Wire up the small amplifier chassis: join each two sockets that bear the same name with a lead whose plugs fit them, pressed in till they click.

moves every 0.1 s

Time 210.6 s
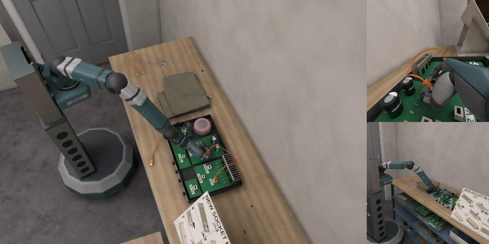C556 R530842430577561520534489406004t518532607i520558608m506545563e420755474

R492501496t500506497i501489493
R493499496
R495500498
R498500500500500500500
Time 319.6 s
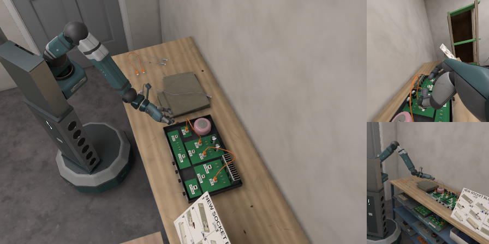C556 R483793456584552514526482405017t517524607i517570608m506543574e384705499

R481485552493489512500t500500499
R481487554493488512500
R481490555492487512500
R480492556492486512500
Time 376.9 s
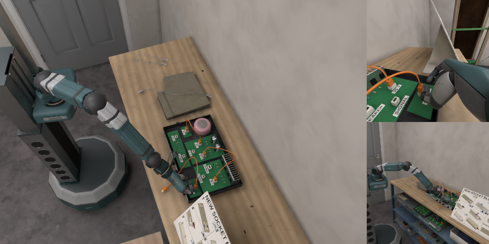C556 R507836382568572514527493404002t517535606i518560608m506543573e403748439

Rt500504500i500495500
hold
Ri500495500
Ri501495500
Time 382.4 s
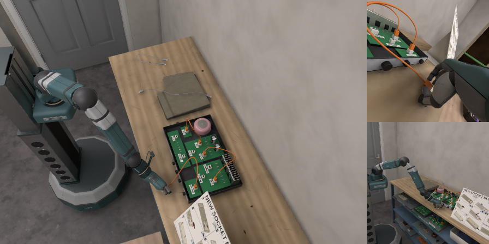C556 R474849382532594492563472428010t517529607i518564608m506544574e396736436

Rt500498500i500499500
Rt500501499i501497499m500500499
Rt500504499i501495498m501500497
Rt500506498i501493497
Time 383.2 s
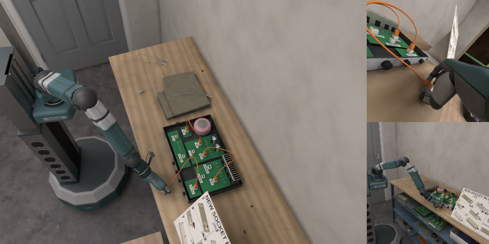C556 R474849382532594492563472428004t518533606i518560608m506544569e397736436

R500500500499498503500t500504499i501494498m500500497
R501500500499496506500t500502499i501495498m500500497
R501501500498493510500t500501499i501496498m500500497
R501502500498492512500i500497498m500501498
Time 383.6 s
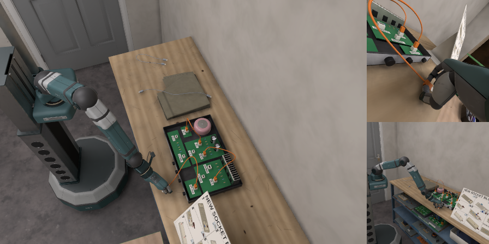C556 R474850382522597492571478434004t518533606i519560608m506544565e397736436

R500502500498493510500t499500500m500501500
R500501500498493508500t499499500i500497499m500500502
R500501500497493508500i500498499m500499504
R501501500497492508500
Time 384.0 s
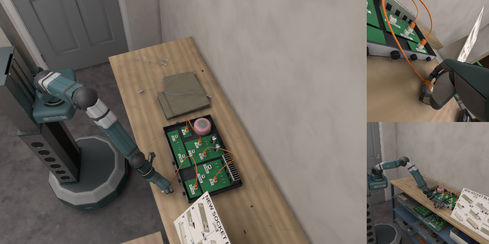C556 R474850382511599490579485441005t517532606i518560608m506544566e397736437

R501501500497492508500i500497499
R501501500497492508500t500502499i501496498
R500501500497493507500m500501499
R500501500497492506500t500503500i501496498m500501498
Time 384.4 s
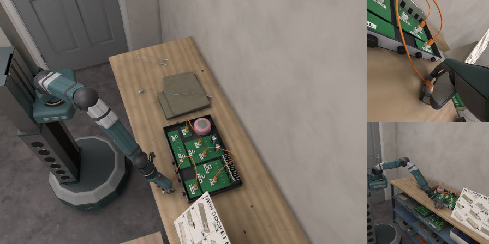C556 R474851382501599486587492451004t518532606i518560608m506544568e397737437

R500501500495491507500t500502500
R501501500495491506500t500501500
R501500500496492505500i500497499
R500500501495492504500t500500499m500500501
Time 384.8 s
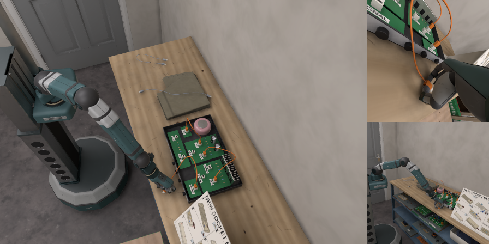C556 R474851382494597478594498465005t518532606i518560608m506544566e398737437

R500501501494491504500i500498499m500499502
R500501500493491504500t500499500m500499503
R500501500494492503500m500500503
R500501501494493502500t500501500i501497499
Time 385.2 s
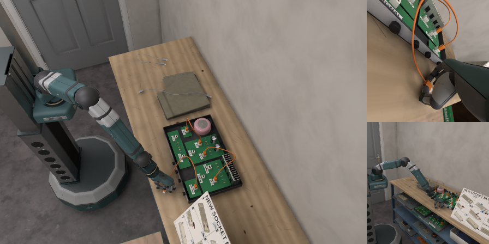C556 R474850381493595469597500477005t518531606i518559607m506544569e398737438

R500501501493492502500t500502499m500501500
R500501501492491501500t500503499i501496499m500500498
R500501500493493501500m500500497
R500501500493493501500
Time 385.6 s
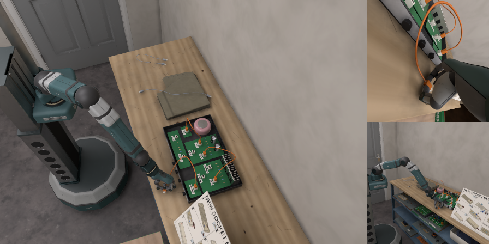C556 R474850381495591458599500488004t518532606i519559608m506544567e398737438

R500501500492492501500t500501499i500497499
R500501500492492501500
R500501500493494500500t500500499i500498499m500500501
R500501500492494499500t499500500m500500502
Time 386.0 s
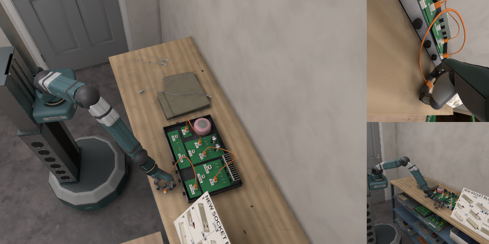C556 R474850381500585447600500499005t518532606i518559608m506544567e399736439

R500501500491493500500m500500503
R500501500491494500500
R500501500492495499500t500501499i500497499m500500501
R500501500492495499500m500500499
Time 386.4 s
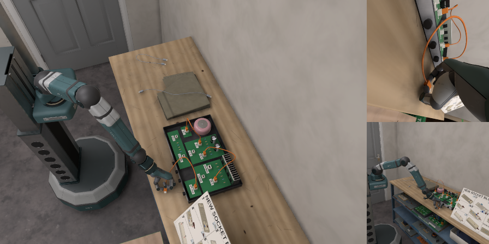C556 R474850381506578437600499508005t517532606i518559607m507544570e399737439

R500501500490494499500
R500501500489494499500
R500501500491495499500m500500499
R500500500495497499500
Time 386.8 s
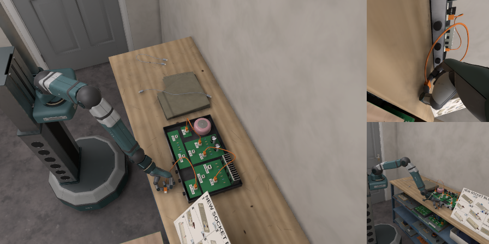C556 R474849381511569429599500516005t517532606i518559607m507544568e400738439

hold
hold
R500501500500500500500t500502499
Rt500505498i501494497
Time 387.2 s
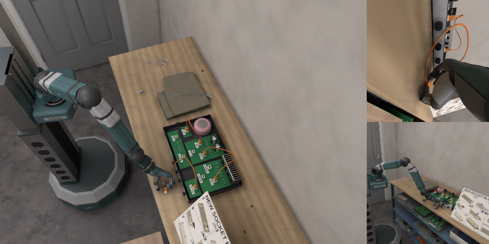C556 R475849381512568428599500516005t517532606i518559608m507544568e400738439

Rt501508496i502490495m500500498
Rt501511495i502488494m500500497
R500500499t502513493i503486492
R500496499t501515492i503484491m500501498
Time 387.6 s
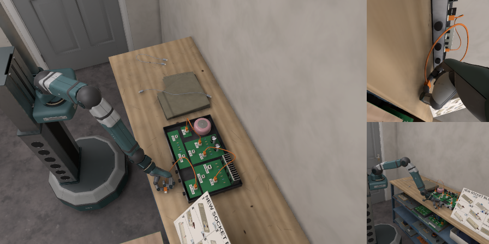C556 R474849381512568428599500516004t518532606i518559608m507544565e400738439

R500491500t501514492i503485491m500501498
R500484500t500510495i502489494m500501498
R500478500t501509496i501490495m500501498
R500478500
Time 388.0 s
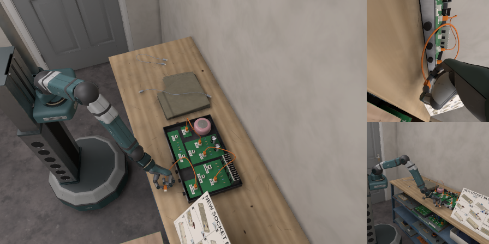C556 R474842381512568428599500516005t517533607i519559608m507545563e398733440

R500482500t501509495
R500490499
hold
hold
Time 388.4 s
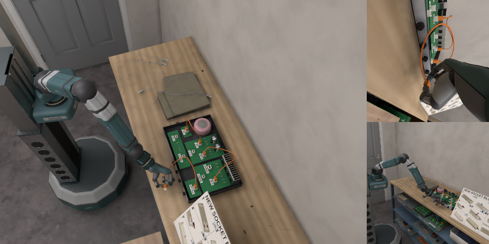C556 R474838380512568428599500516005t517533607i520559608m507546562e397729441

hold
hold
R500499501502501499500
R501498502504503499500
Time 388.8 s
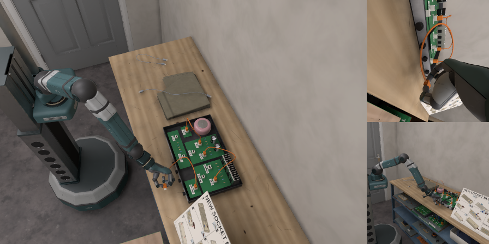C556 R474838381512569429599499515005t517533607i520559608m507546562e397729441

R502497503508505497500
R503496503512508495500
R504495504515511494500
R504494505517512494500
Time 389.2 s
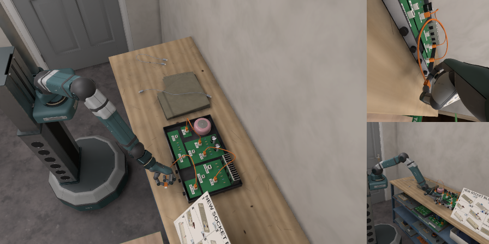C556 R475837382509579439600491503005t517533607i520559608m507546562e396728442

R503494505518513494500
R503494505518514493500
R504494505517514493500
R504494505517514494500
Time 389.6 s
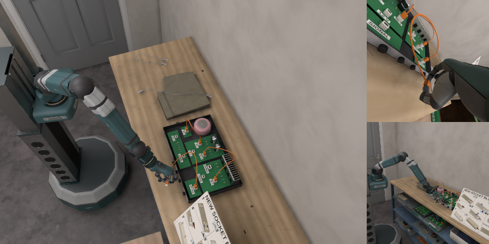C556 R477835385507591460596483480005t517533607i520559608m507546562e395726443

R503495505517515494500
R503495505517515494500
R504495505516515494500
R504495505516515493500
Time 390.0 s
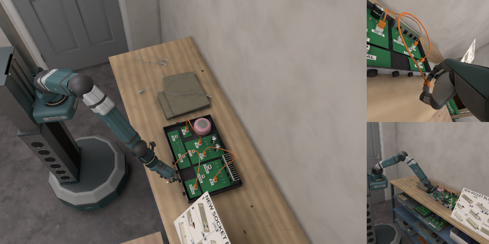C556 R478833388510598482587483455005t517533607i520559608m507546562e395724443

R505496506515515491500
R507497507513515489500
R508498508512515487500
R509498508512514486500t502510495i501489494
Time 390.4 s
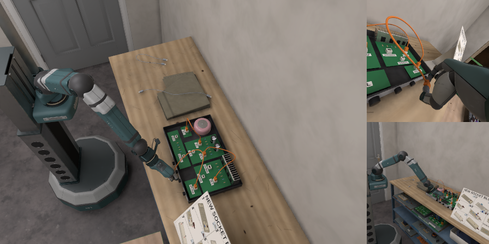C556 R482832392526597500569482430005t517533607i520559608m507546562e395724444

R509498508512514485500
R509499508512513485500
R509499508512513485500t502511494i501488493
R509498508513512485500
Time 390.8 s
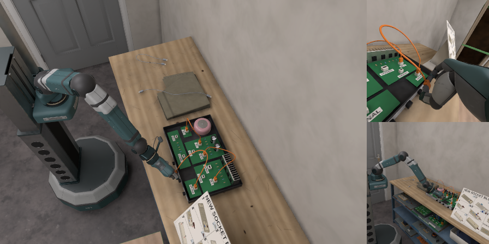C556 R487831396547587510549483415005t519532607i518559608m507546562e396725445

R512499510513512485500
R517500511513510485500
R527502513512508484500t501512493
R536504515512506484500t501513492i503487492
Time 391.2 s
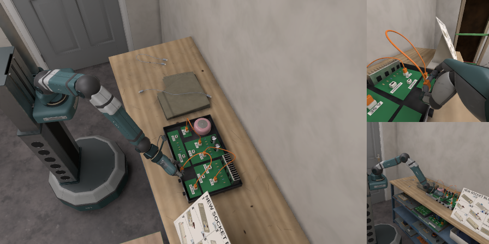C556 R495830400565574516535489407005t519532607i518559608m507546562e400729446

R542506516512505484500t501515491i503485491
R543507515512504484500t501517490i504483489
R540510512510503487500t501519488i502481487
R534513507507502492500
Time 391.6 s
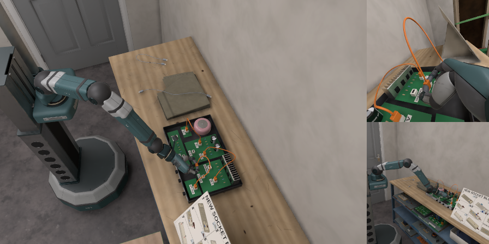C556 R516833407581553523527500404005t519533607i518559608m507546562e407743449

R523511503504501496500t501520488
R513508501502500498500
R505504500501500499500
hold
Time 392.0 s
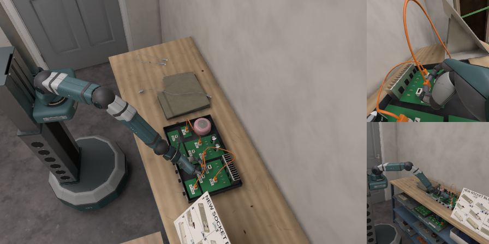C556 R521836408583550524527502404005t518533607i519559608m507546562e410752450

hold
hold
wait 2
R506501502499499500500t503525483i505476482
R513502503499498500500t503526482i505476481
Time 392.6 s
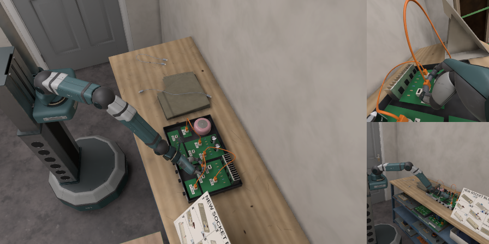C556 R522836408583550525527502404005t519533607i519559608m507546562e410752450

R519503505498497500500t503528481i505474480
R521503505497497501500t503528480
R516504504
R510505503499499500500
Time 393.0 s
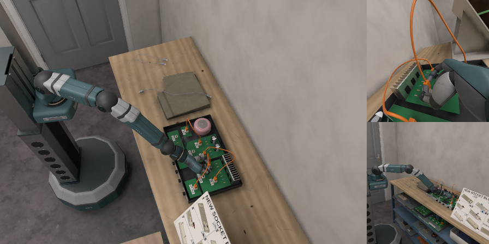C556 R530838410581552526531499405004t519533607i519559609m507546562e412760451

hold
R501501500
hold
hold
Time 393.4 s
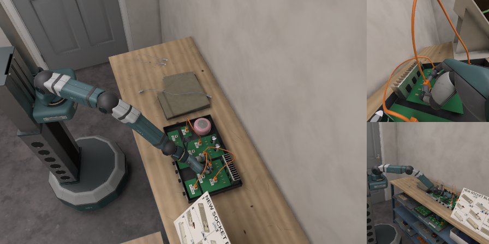C556 R531839410581552526532499405004t519533607i519559609m507546562e412763451

R499500500496499499500
R499500500492497498500
R499502500494498498500
R500503500
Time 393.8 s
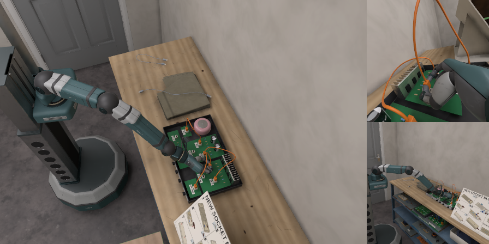C556 R531839410582552524534491406004t519533607i519559609m507546562e412763451

R500503500
R500504501i506474478
R500505501
R500505501
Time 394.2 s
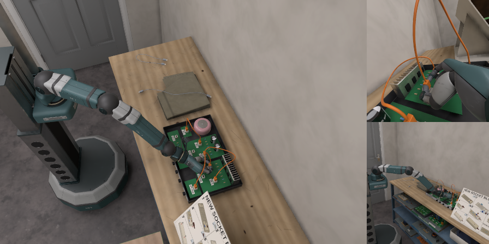C556 R531840410582552524534491406004t519533607i518559609m507546562e412765451

R499506500
R499508501
hold
hold
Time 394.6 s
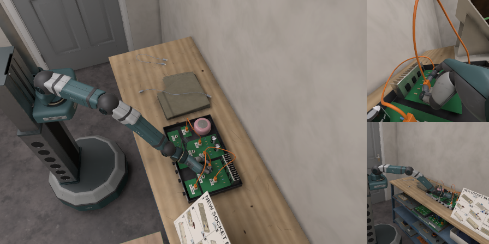C556 R531840410582551524534490406004t519533607i518559609m507546562e412765451

hold
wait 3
R500508501
R500510501
R499511501
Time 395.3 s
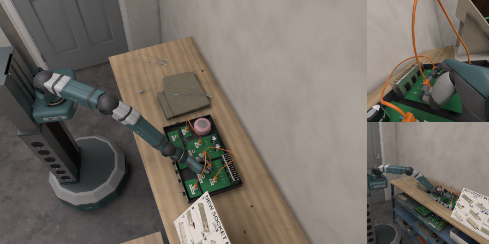C556 R531841410582551524534490406004t521533607i518559609m507546562e412766451

R499510501
R500510501
hold
hold
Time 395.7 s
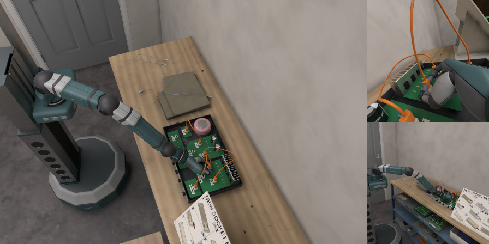C556 R531842410582551524534490406004t522533607i518559609m507546562e412767451

Rt499527480
hold
R500505501t499522486i505478485
R500502500t499508496i501492496
R500500500t500499500i500501500
R500499500t500497500i500503500
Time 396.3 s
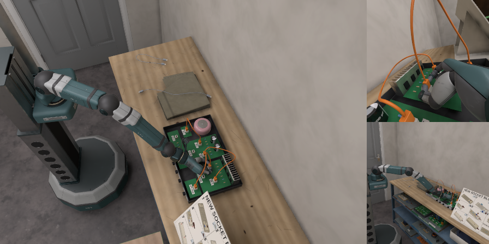C556 R530842410582552524534491406004t521533607i518559609m507546562e412766451

Rt501494501i500505500
R501496500t498494500i499507499m500499505
R502492501t497498499i499504499m500499506
R502489502m500500506
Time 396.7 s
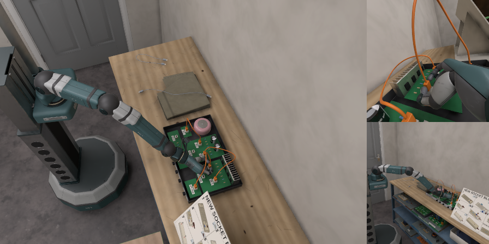C556 R531840410582552525534491406013t520527607i517566608m507545566e412765451

R502488502m500500506
Rt499501500i500499500m500499505
R501497500t499501500m500499504
Rm500499503
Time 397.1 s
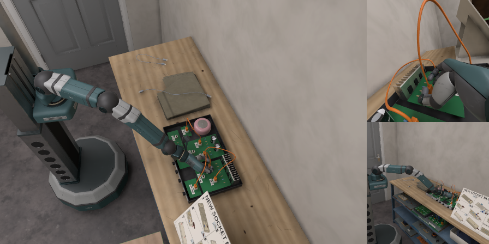C556 R531837411582552525534491406011t518528606i517565608m507544573e412762452

R500500500
R499500500t500505500i501495500
R495499499
R491498497
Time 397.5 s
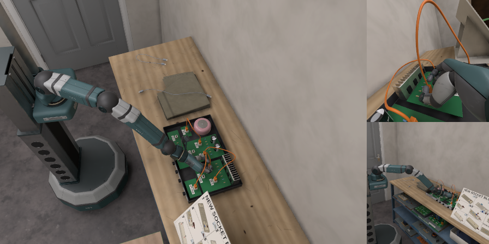C556 R530837410582552524534491406005t518532607i518561608m507543574e412761451

R488498496500501500500t500502500i500498500
R488498496500501500500
R493499498t500501498i500495498m500500499
R498500499t500501500i500499500m499500500
